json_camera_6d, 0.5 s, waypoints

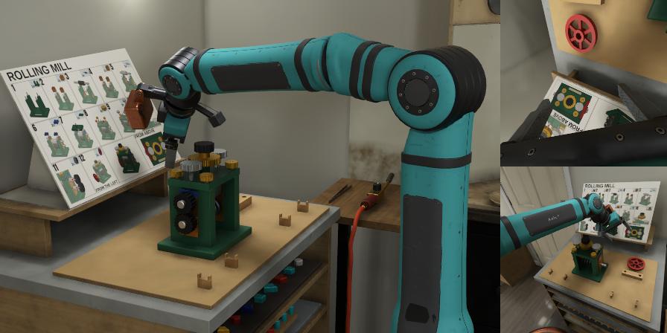R -165 -50 1686, -16 60 78, -15 77 -63, 103. Camera 576, 0 -96 -27
{"arm": {"position": [-0.165, -0.050, 1.686], "rotation": [0.975, 0.220, 0.033, -0.151, 0.766, -0.625], "gripper": 0.103}}

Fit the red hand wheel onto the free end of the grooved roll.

{"arm": {"position": [-0.100, 0.025, 1.785], "rotation": [0.479, 0.817, -0.322, -0.754, 0.195, -0.628], "gripper": 0.106}}
